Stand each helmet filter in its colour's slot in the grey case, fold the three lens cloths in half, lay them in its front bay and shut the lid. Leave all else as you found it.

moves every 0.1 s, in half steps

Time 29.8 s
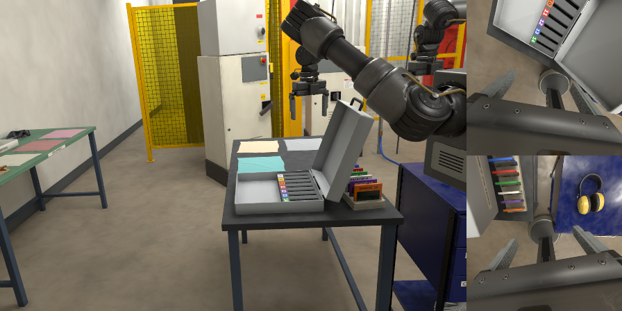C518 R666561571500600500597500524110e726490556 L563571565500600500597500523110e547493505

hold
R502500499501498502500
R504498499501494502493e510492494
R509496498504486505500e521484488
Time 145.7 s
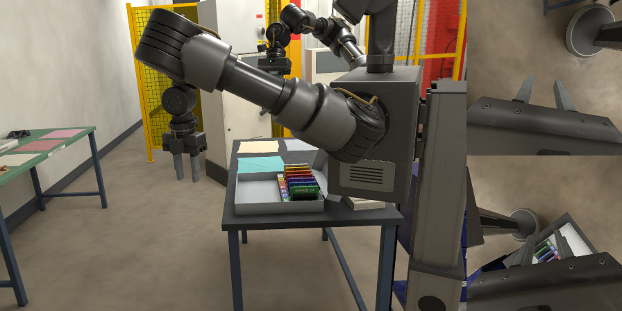C518 R525549557481591462410500543039e597499615 L462588470500600500590500456039e470501415

B500500575
B500500572
L501498502 B500500568
B500500563
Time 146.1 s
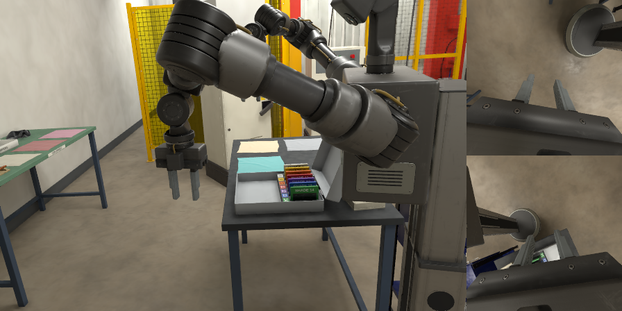C518 R508549540490591459403500524039e565499611 L465588441500600500597500476039e485501388

B500500559
B500500553
R501500502 B500500548
B500500542
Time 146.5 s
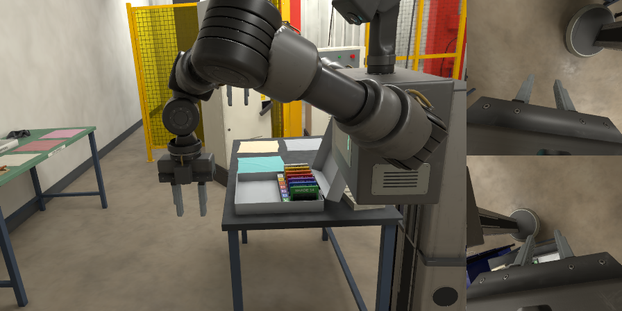C518 R498549525496591458400500508039e543499604 L471588420500600500600500491039e499501371

L500500503 B500500537
R501500502 B500500530
B500500523
B500500516
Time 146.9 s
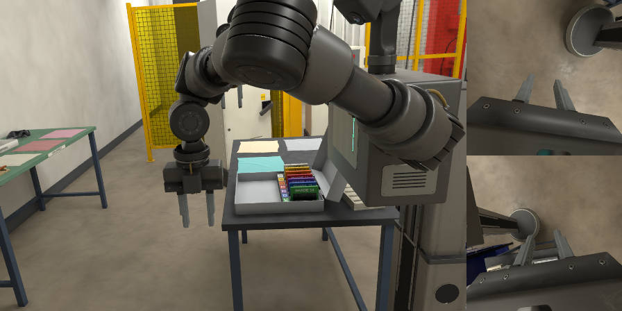C518 R494549516500591458400500500039e530499598 L475588410500600500600500500039e509501362

R501500504 L500500503 B500500510
B501500504
B506500500
R500500500 B513500499
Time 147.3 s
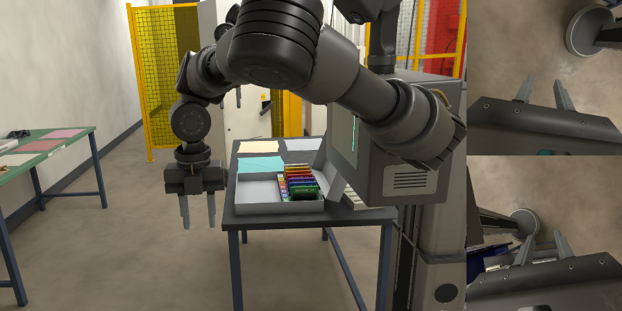C518 R493549515500591458400499499039e527500597 L475588409499600500600501501039e510501361

B522500499
B531500500
B539500500
B546500500
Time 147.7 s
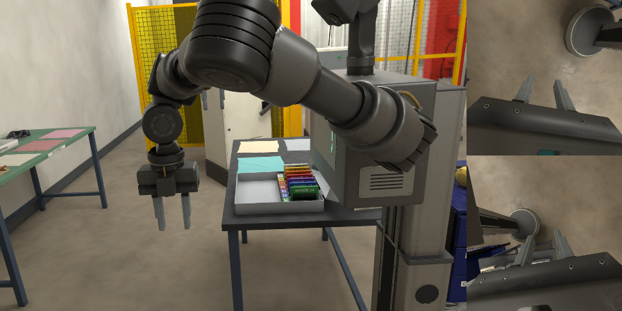C518 R478549515500591458400499499039e515500597 L460588409499600500600501501039e497501361

B553500500
L498500501 B558500500
Le503492503 B562500500
B566500500
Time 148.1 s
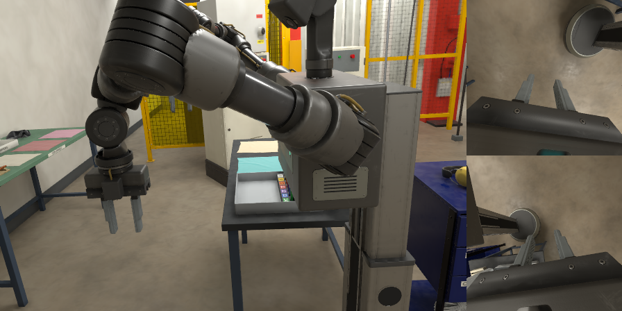C518 R453549515500591458400499499039e491500597 L435588409500600500600500501039e473500361

B570500500
B571500500
B572500500
B570500500
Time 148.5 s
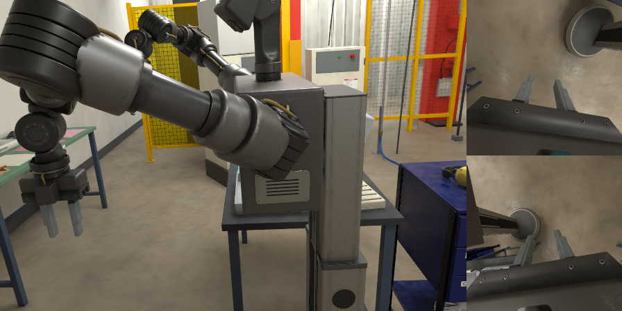C518 R422549515500591458400500499039e460500597 L404589409500600500600500501039e443500361

B570500500
B566500500
B562500500
B557500500
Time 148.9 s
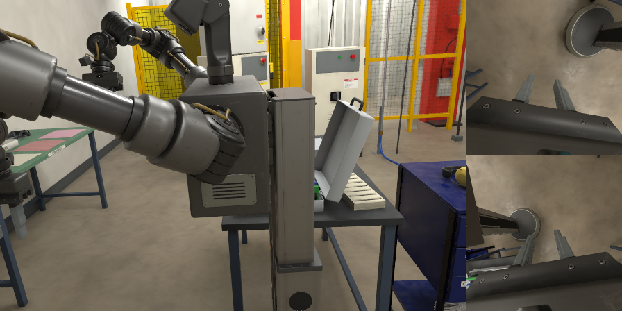C518 R394549515500591458400500499039e432500597 L376589409500600500600500501039e414500361

B552500500
B545500500
B538500500
B530500500
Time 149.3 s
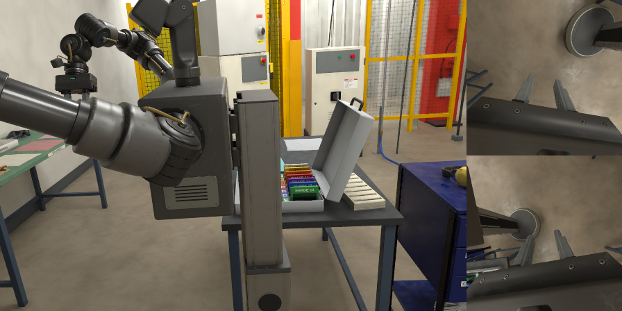C518 R375549515500591458400500499039e412499597 L357589408500600500600500501039e394500361

B521500500
B513500500
B505500499
B503500496
